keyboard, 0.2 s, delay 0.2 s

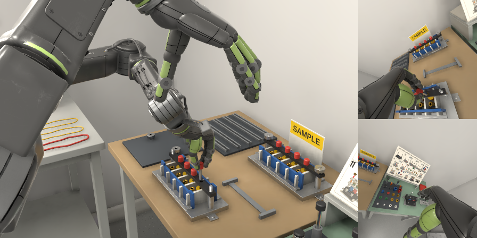R 28 208 522, 0 100 0, 100 0 10, 96, tips 15 -12 123, 21 106 124, 4 106 125, -13 107 122, -28 104 102. L 40 570 926, -1 100 2, -68 1 -73, 8, tips 15 -34 124, 24 -56 126, 6 -58 126, -10 -41 58, -22 -41 52. Base. Camera 1542, -1 43 90, 100 3 0

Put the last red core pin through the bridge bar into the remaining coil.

L> f1 w1 x8
